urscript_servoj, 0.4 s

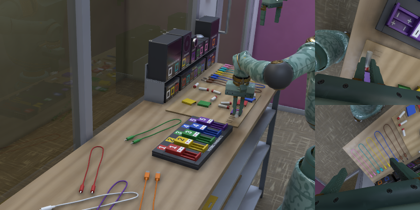R joints 140 38 -105 99 -99 117 -151, 479 -185 1109, 0 0 -100, 19 98 0, 110. L joints 115 93 -117 138 109 -97 6, 322 367 853, 0 -1 -100, 94 34 0, 13. Torso joints 244. Base. Camera -379 1810 1555, 56 -73 -40, -78 -62 4
servoj([2.4413, 0.6700, -1.8329, 1.7219, -1.7232, 2.0392, -2.6292]) # right
rq_move(0) # right
servoj([2.0039, 1.6272, -2.0440, 2.4170, 1.8951, -1.6907, 0.0974]) # left
rq_move(225) # left
set_torso([0.244])
set_base([0.000, 0.000, 0.0000])

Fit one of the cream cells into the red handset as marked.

servoj([2.4450, 0.6695, -1.8329, 1.7198, -1.7228, 2.0423, -2.6322]) # right
servoj([2.0822, 1.8333, -1.9907, 2.2622, 2.0192, -1.8481, 0.1187]) # left
rq_move(237) # left
set_torso([0.243])
set_base([0.000, 0.000, -0.0002])
